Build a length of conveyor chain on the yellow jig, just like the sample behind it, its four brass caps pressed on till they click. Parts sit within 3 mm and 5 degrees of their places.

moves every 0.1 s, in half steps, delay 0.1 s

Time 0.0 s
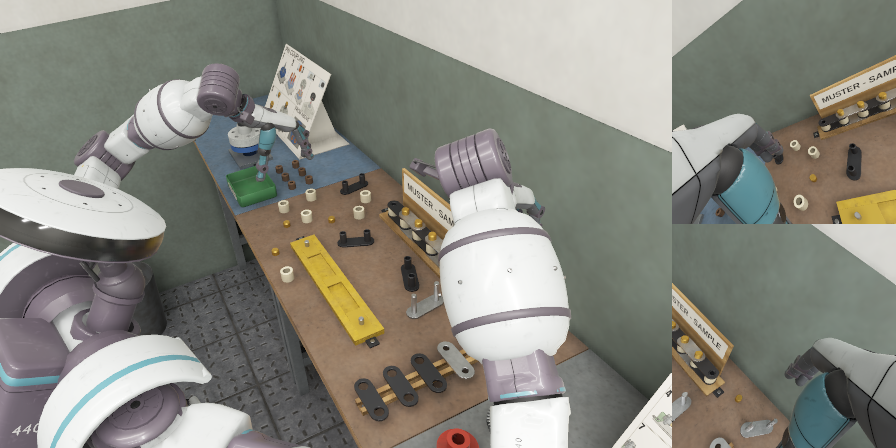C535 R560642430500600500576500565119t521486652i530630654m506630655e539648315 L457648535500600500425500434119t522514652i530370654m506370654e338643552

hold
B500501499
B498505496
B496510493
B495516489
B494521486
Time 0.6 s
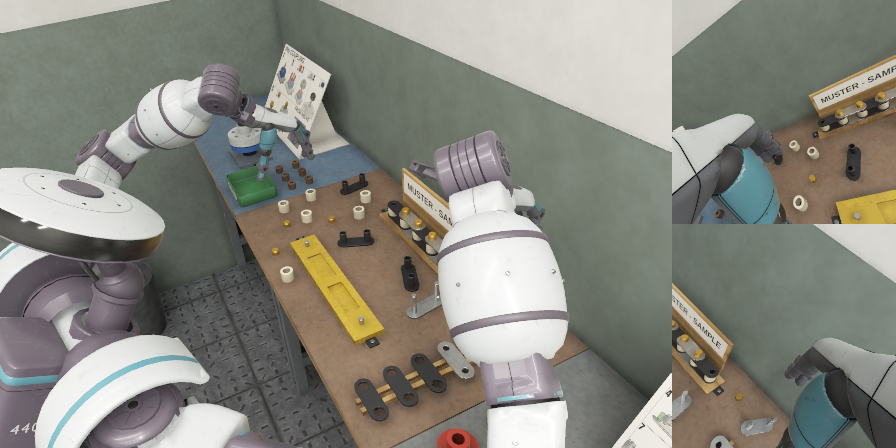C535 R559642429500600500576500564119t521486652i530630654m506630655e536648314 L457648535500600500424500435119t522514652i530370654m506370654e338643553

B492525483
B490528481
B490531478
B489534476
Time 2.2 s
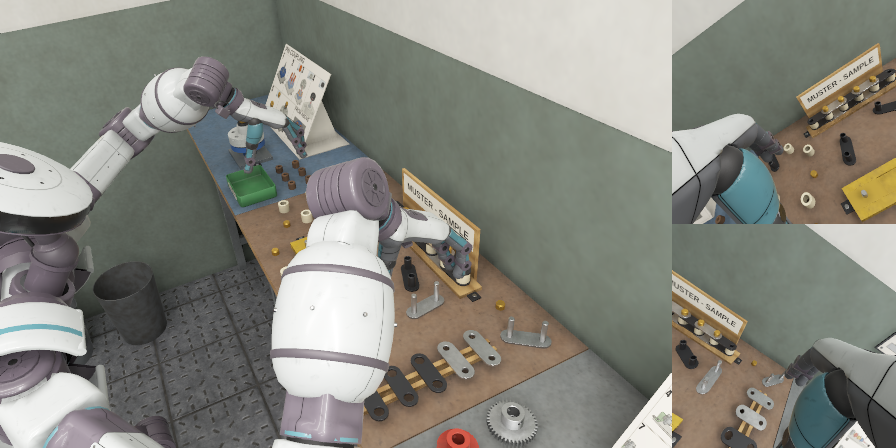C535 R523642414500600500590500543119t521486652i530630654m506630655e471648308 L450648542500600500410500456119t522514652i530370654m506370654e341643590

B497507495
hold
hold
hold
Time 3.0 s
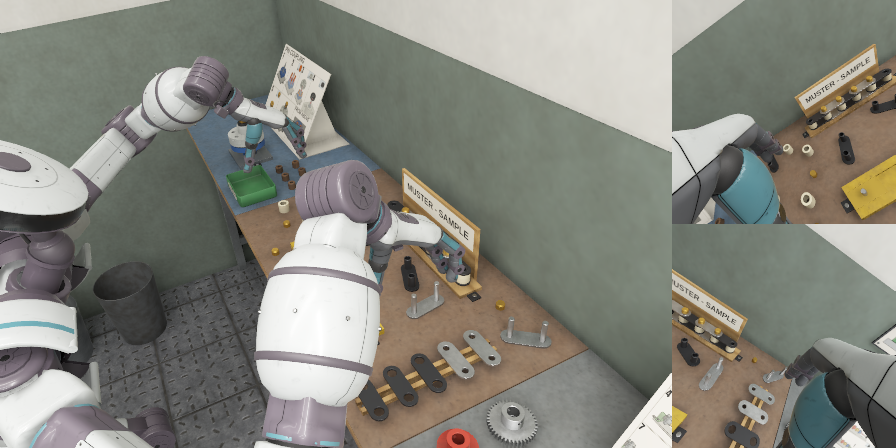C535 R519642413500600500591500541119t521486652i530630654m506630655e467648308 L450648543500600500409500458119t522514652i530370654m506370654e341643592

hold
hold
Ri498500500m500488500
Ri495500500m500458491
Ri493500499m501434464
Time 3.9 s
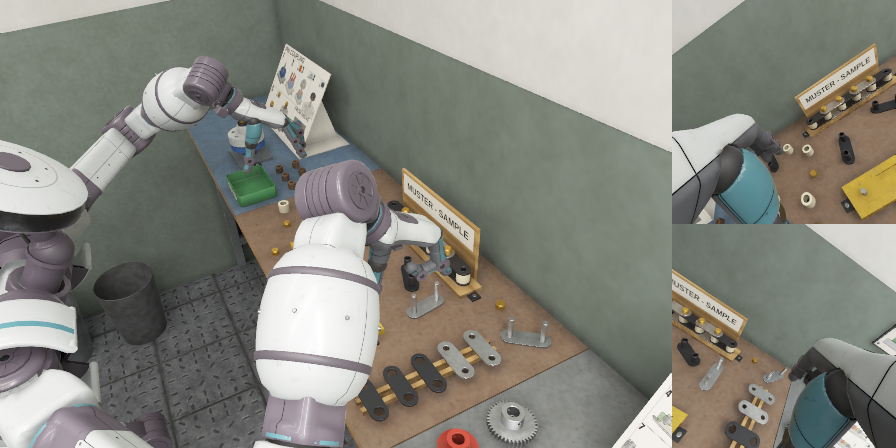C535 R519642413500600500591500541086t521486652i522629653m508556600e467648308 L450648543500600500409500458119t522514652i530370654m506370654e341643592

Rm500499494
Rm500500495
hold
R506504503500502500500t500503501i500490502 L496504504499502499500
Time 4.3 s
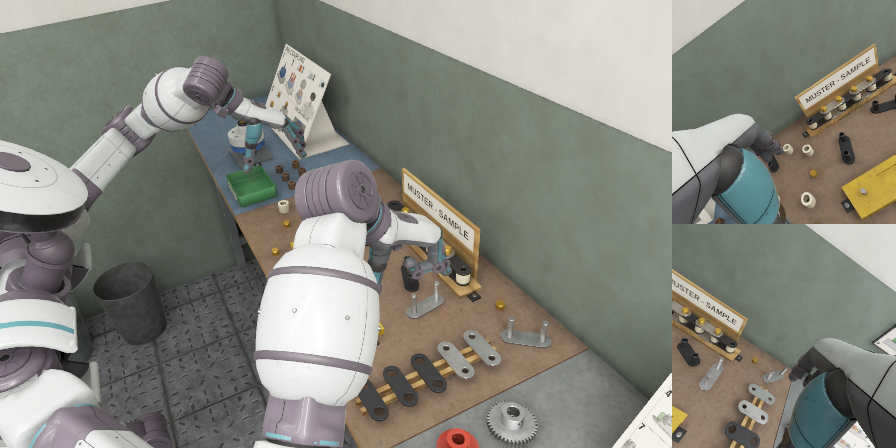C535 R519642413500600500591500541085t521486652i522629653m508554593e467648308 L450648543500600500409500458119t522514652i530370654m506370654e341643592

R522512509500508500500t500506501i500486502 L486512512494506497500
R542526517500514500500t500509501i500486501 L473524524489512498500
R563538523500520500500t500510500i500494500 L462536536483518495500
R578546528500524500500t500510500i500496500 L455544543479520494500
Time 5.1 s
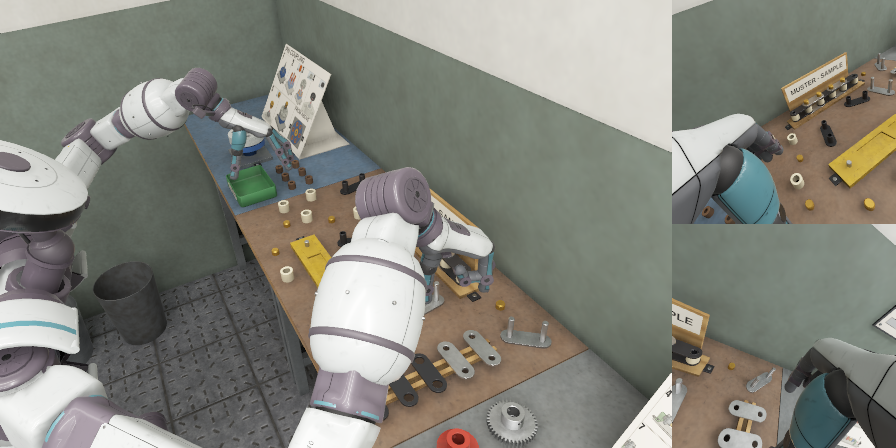C535 R543656421499600500599501515054t522505655i522604655m508555591e474652321 L437661554504598479402500478119t522514652i530370654m506370654e309650592

R589554530500528497500t500498499i500507499 L489512512
R589554530500528497500t500503500i501495500m500500499
R589556530500530497500t499500500i500501500m501500500 L500500500499500499500
R585556529499530499500t499500500i500502500m500500501
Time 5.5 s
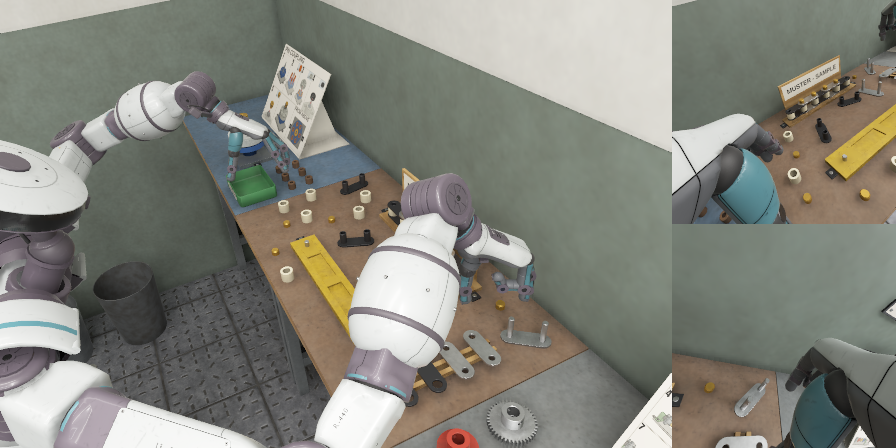C535 R562667428499600501600501494055t522505654i522607655m508554592e480655334 L434663556505597475402500483119t522514652i530370654m506370654e301650591

R579556529499528499500t500499500m500500501
R565550524498522496500
R545542517498516496500
R523528508
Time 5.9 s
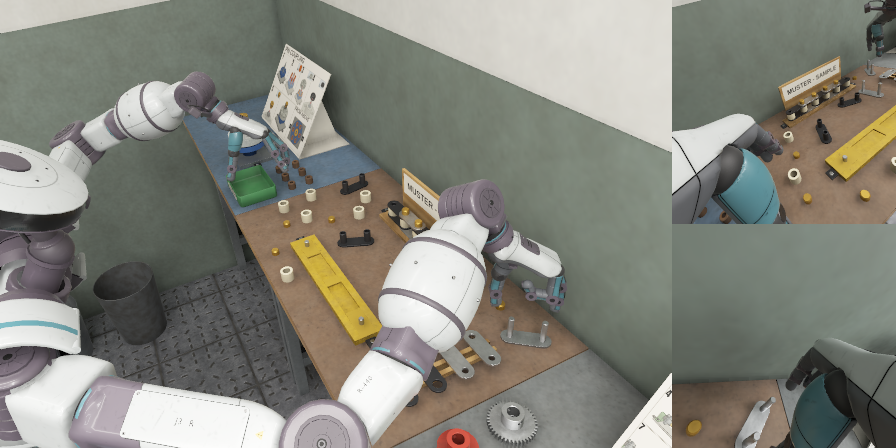C535 R578679433499600500597501476058t521505654i521611655m509554593e485657350 L434663556505597475402501482119t522514652i530370654m506370654e301650591

R509512502500504497500 L499500499
hold
R500498500501500499500
hold
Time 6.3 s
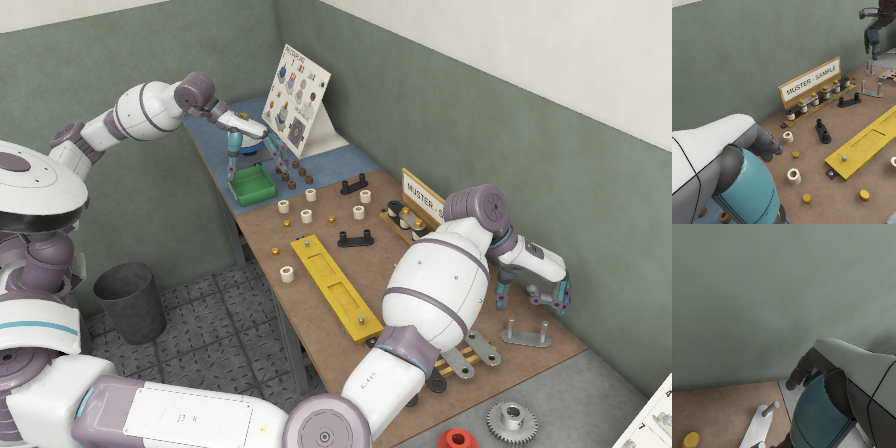C535 R579681434500600500596500473058t521505654i521611655m509554593e485658352 L434663556505597475402501483119t522514652i530370654m506370654e301650591

hold
hold
R499512501
R500524503
R500538503
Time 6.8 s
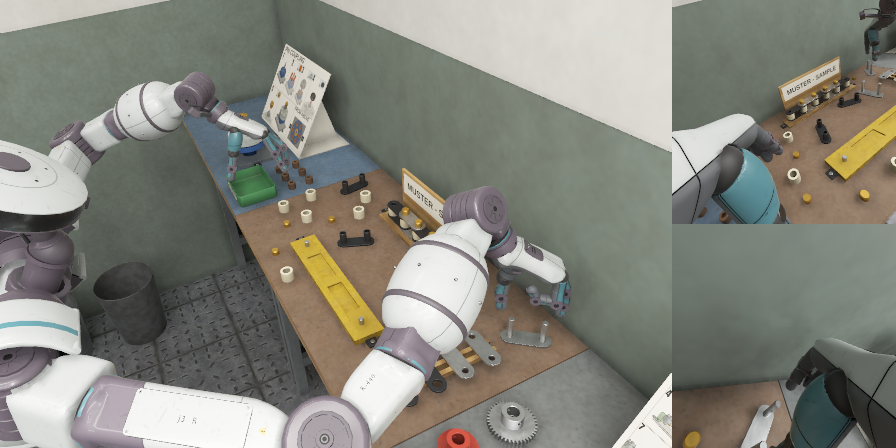C535 R579682434500600500596500474058t521505654i521611655m509554593e485659352 L434663556505597475402501482119t522514652i530370654m506370654e301650591

R501546501
R500550500
R500546500
R500536500
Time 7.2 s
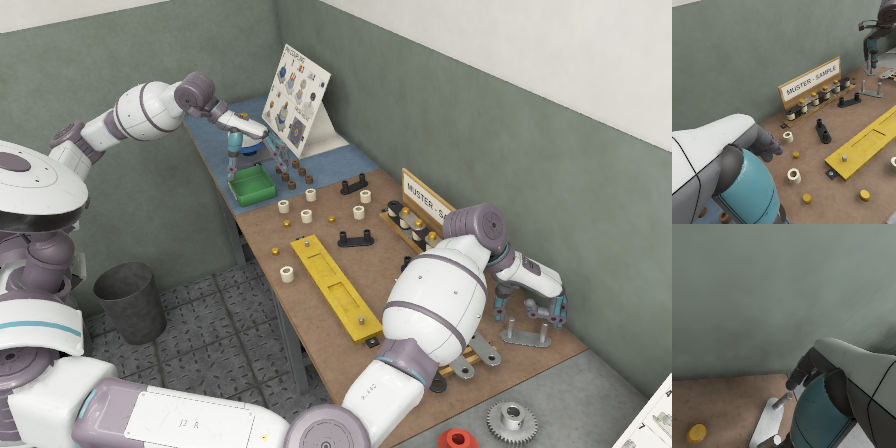C535 R580692434500600500596500474058t521505654i521611655m509554593e485663351 L434663556505597475402501482119t522514652i530370654m506370654e301650591

R500526500499500499500
hold
R499504499
hold
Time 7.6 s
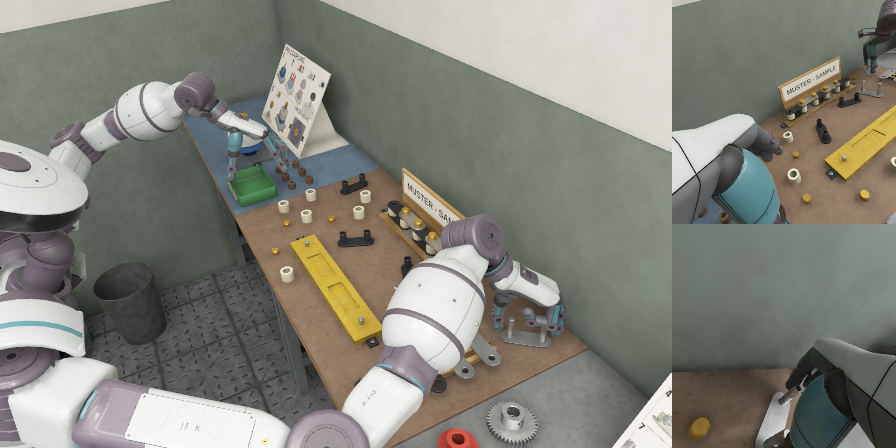C535 R580697434500600500596500474058t521505654i521611655m509554593e484665351 L434663556505597475402501482119t522514652i530370654m506370654e301650591

R500500500
Ri500499500
Rt500503500i500495500
Rt500507500i500492500
Rt500510500i500490500
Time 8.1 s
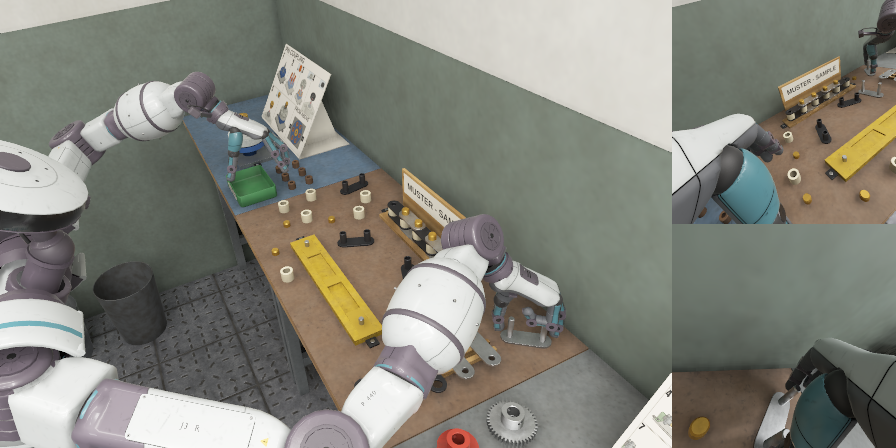C535 R579697434500600500596500474056t521505654i521609655m509554593e484665351 L434663556505597475402501482119t522514652i530370654m506370654e301650591

Rt500510500i500489500
Rt500498500i500499500
Rt500501500i501497500m500500499
Rt500506500i501493500m500499496
R500496500t500510500i501491500
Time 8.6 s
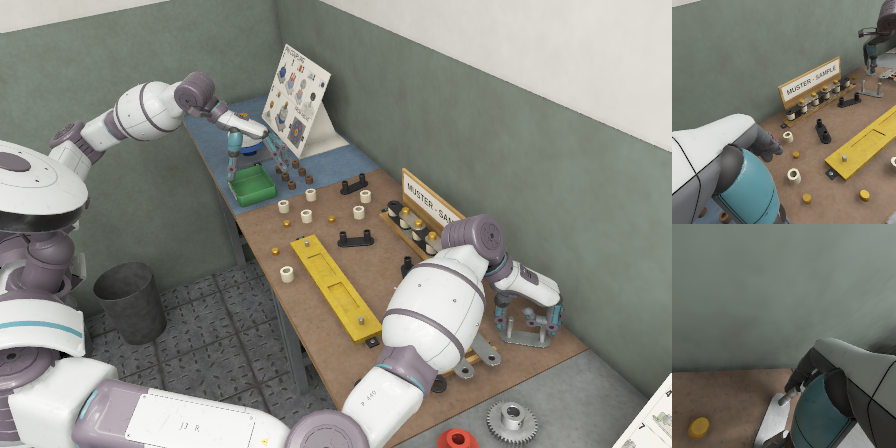C535 R579697434500600500596500474048t522510654i521603655m509554593e484665351 L434663556505597475402501483119t522514652i530370654m506370654e301650591

R497480500m500500496
R492458503500502500500t500511499i500490499m500500496
R474436511499510501500i501490499m500500496
R450424522499520504500m500500496
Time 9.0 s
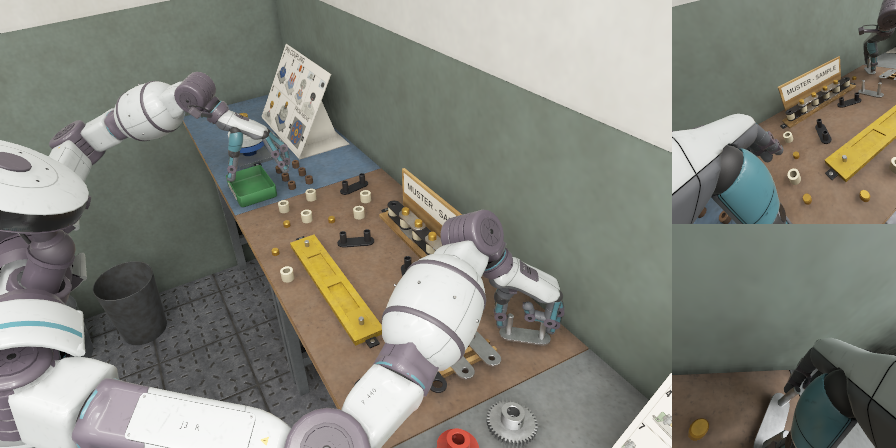C535 R579693435500600500596500473046t521511654i521602655m509554588e485664351 L435663556505597475402501483119t522514652i530370654m506370654e301650591

R425436531497524506500m500500496e509450522
R410454539495526506500e506430514
R400472541495526506500m500500496e506422517
R397482544496526507500e504426520
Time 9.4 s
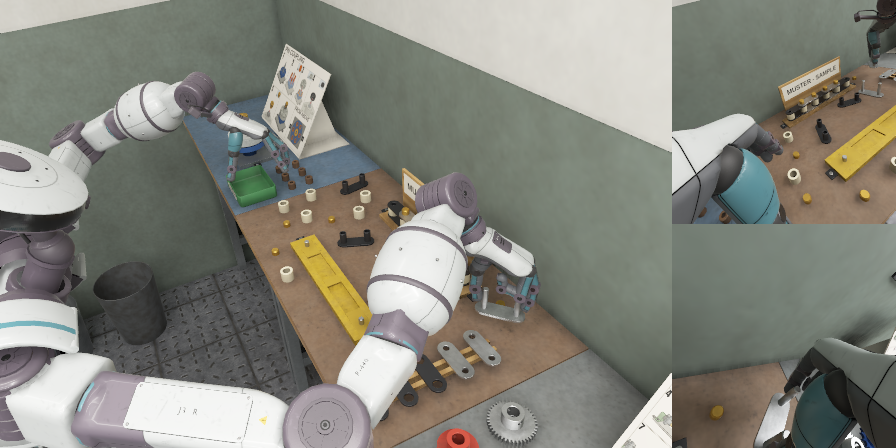C535 R567681439498600499592502460046t521511653i522602655m509554583e486654354 L434663556505597475402501483119t522514652i530370654m506370654e301650591

R396492543496526507500e503426527
R396496543496526507500t501510500m500502498e501428534
R396498543496526507500e499426537
R394498544496526507500e496422543
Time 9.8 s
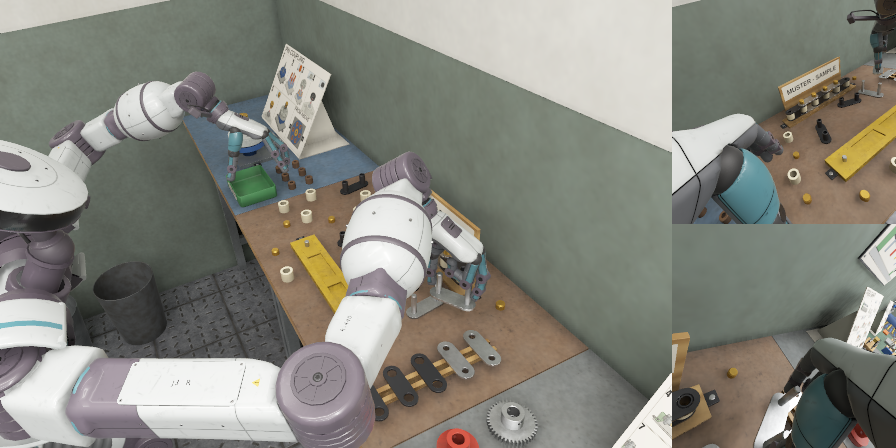C535 R543679449494600497581503441046t521511653i522602655m509554580e487638358 L434663556505597475402501483119t522514652i530370654m506370654e301649591

R396496543496526507500e492416550 Le500496500
R396496543498526509500e488414551
R396498543496528510500e485422554
R396498543495528509500e484430562
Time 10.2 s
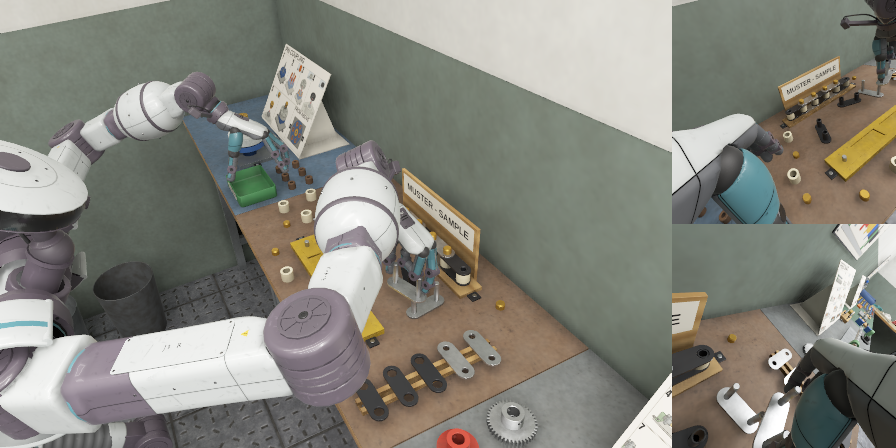C535 R523679457491600497570504429047t522511653i522601655m509556579e485622367 L434663556505597475402501483119t522514652i530370654m506370654e301649591

R396508543496526507500e480430566
R400518541496526507500e474426566
R411534535496526507500e473436568
R428546528496522507500e484470559
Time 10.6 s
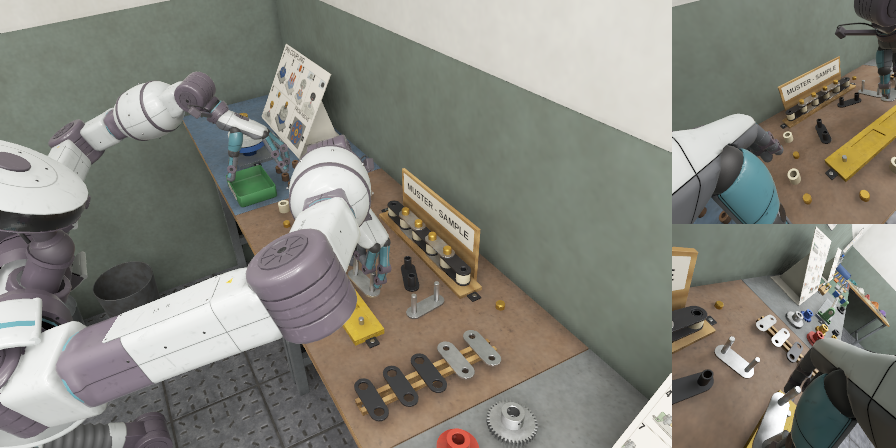C535 R499681467485599497553505415047t522511653i522601655m509556579e481607381 L434663556505597475402501483119t522514652i530370654m506370654e301649591

R457548517497514506500e499504534
R482540508e505516515
R496524502
hold
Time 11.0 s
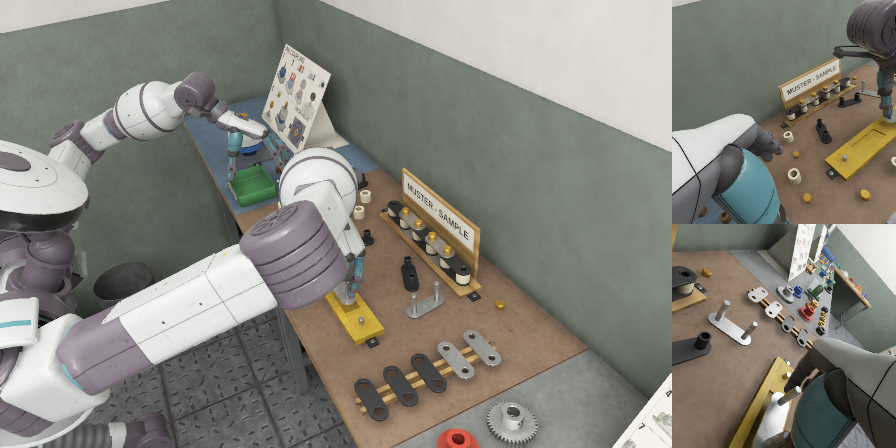C535 R488690471482598497543505410047t522511653i522601655m509556579e479604389 L434663556505597475402501482119t522514652i530370654m506370654e301649591

hold
hold
hold
hold
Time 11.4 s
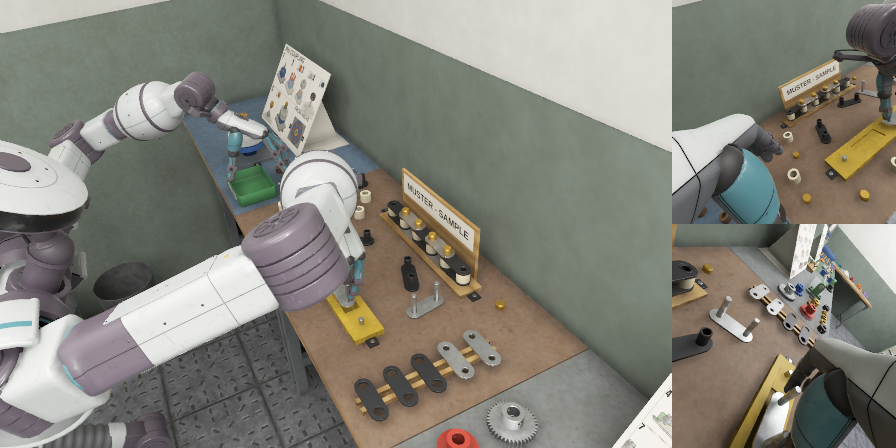C535 R488691471482598497543505410047t522511653i522601655m509556579e480605389 L434663556505597475402501482119t522514652i530370654m506370654e301649591

R504502498499502504500
R506504500497502506500
R506510500499500504500
R503514500
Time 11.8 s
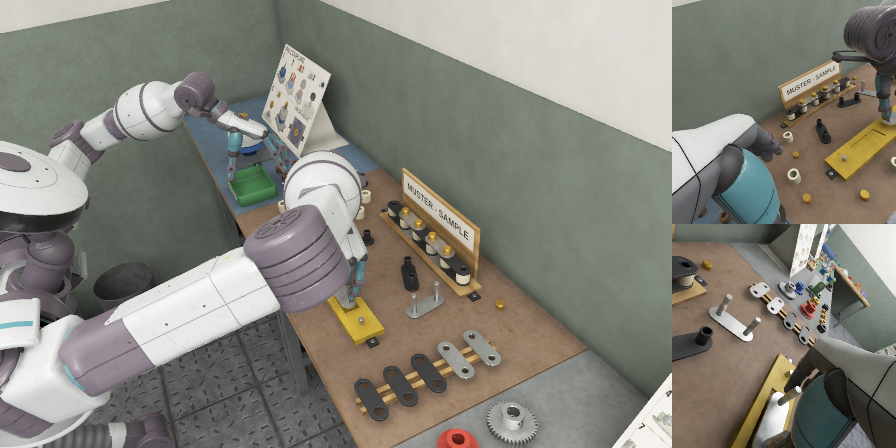C535 R489692471479598496542505409047t522511653i522601655m509556579e480606390 L434663556505597475402501482119t522514652i530370654m506370654e301649591

R504510498
R504502498500500497500
R500500497502500489500
R491502498502500480500
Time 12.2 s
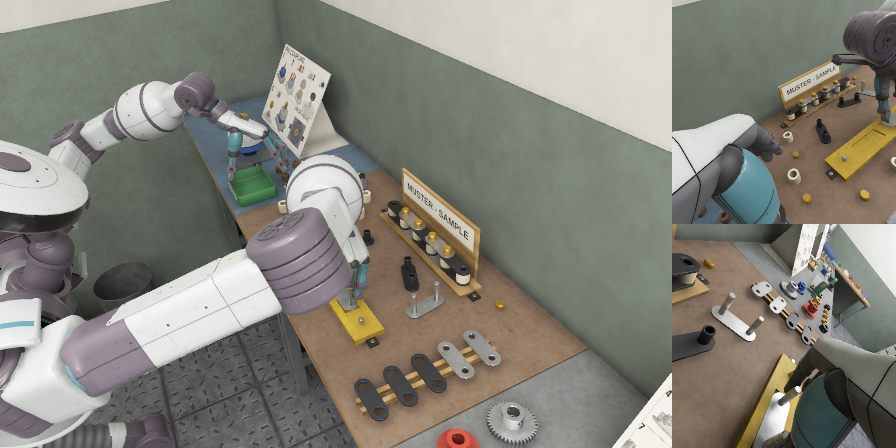C535 R490693471481598496542505409047t522511653i522601654m509556579e480607390 L434663556505597475402501482119t522514652i530370654m506370654e301649591

R487504496503500476500
R487504499503500479500
R493504499502500486500
hold
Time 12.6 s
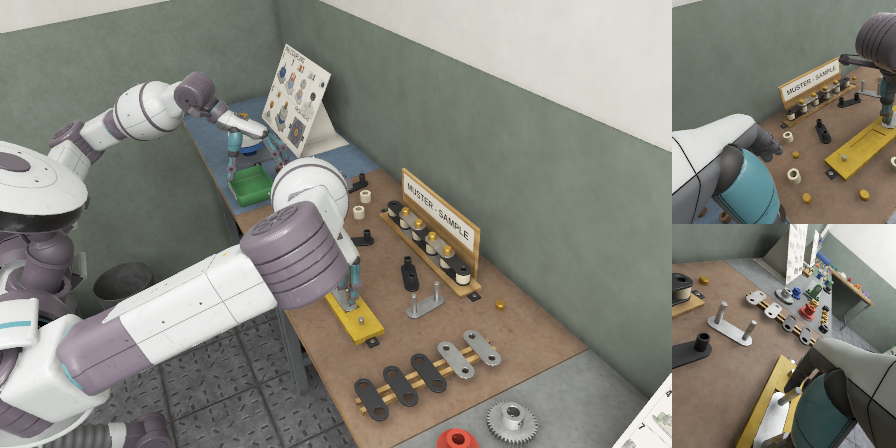C535 R488694470496600499543501410047t521511653i522601654m509556579e479604389 L434663556505597475402501483119t522514652i530370654m506370654e301649591

hold
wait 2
Lm500501500
Li498500500m500518500
Li495500500m500549485
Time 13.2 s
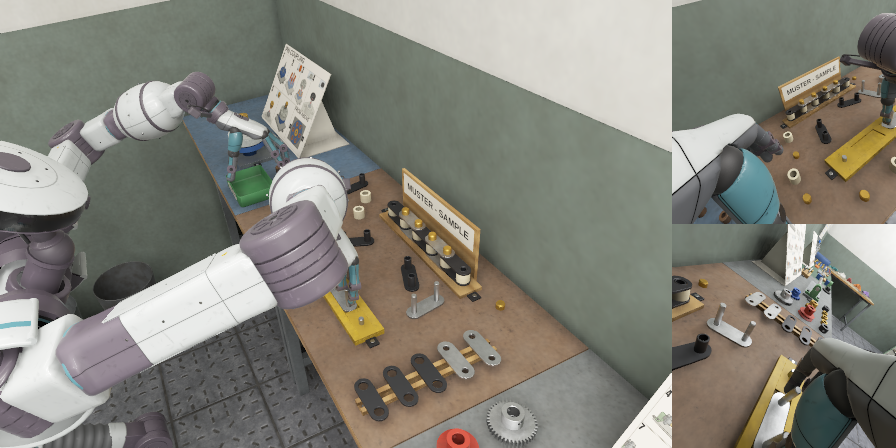C535 R488694470497600499543501410047t522511653i522601654m509556579e479604389 L434663556505597475402501482119t522514652i530370654m506370654e301649591

Li493500499m502566457
Li494500499m503551443
Lm503523458
Lm501506481
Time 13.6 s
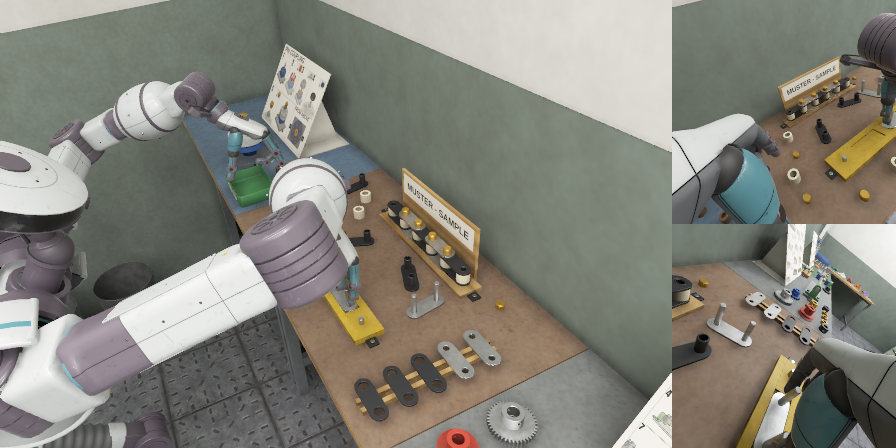C535 R488694470497600499543501410047t522511653i522601654m509556579e479604389 L434663556505597475402501482088t522514652i523371653m508440613e301649591

Lm500501494
hold
Lm500500499
Rt501509500i500492500 Lt500499500i500507502
Rt501504500i500497500 L505502494t500496501i500512502
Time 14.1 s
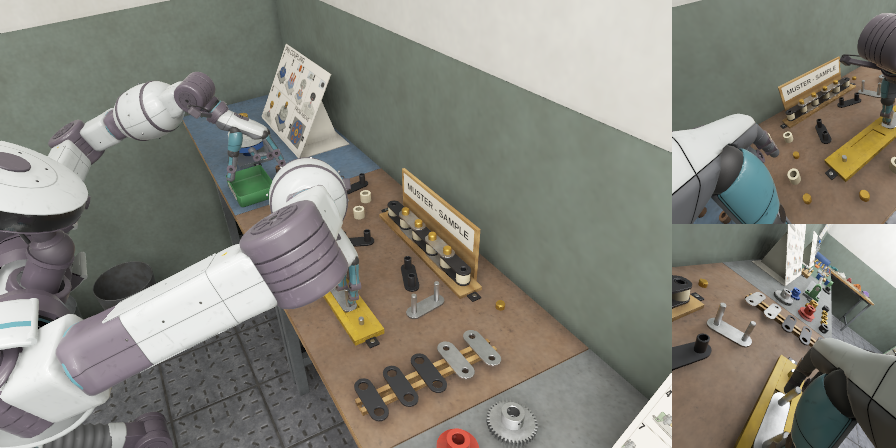C535 R488694470497600499543501410047t522511653i522601654m509556579e479604389 L434663556505597475402501482086t522514652i522371653m509445593e301649591

Rt500499500i501500500 L514502488501498501500t500493501i500513501
Ri501500500 L515502487t500491501i500506500
Rt500499500i500501500 L509502490t500490500i500505500
R500484500t500499500 L507502493t500489500i500504500
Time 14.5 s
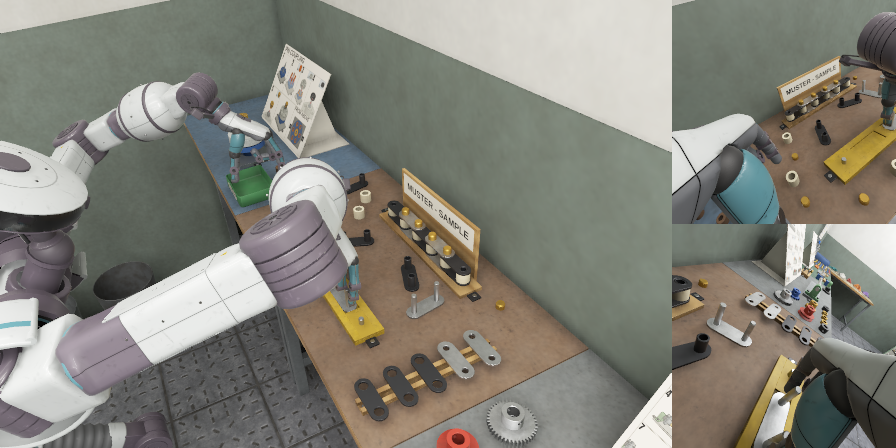C535 R488694470497600499543500410049t522510653i522603655m509556579e479604390 L436663554505597475402500482073t522508653i522384654m509445593e304650591

R499462501t500498500i500502500e490474496 L505500494t500494501i500509501m500500499
R500444500501490499500t500496500i500503500 L504500496t500499500i500501500m500501500
R500438500503476500500t500497500 L505500494500498500500t500499500i500501500
R500436494506468500500t500499500i500504500m500499505 L527504473503496500500t500489500i500509500m500500498
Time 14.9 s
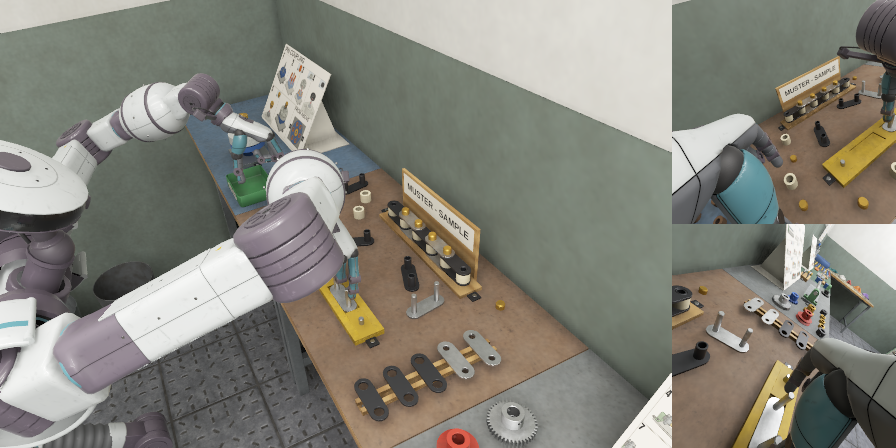C535 R488689471497600499543500410051t522508653i522604655m509556579e478600388 L438663553505597475402500482059t522497654i522391655m509445593e305650592

R501438490507464498500t500501500m500500507 L556508445504494501500t499500500i500499500m500499500
R506446479507462498500m500500507 L575512428506492503500t500501500m500500501
R510454468507462498500m500500507e487478420 L582512423507492504500e625510500
R511464458508462500500t500501500m500499506e488486407 L580510422507492501500e627506495
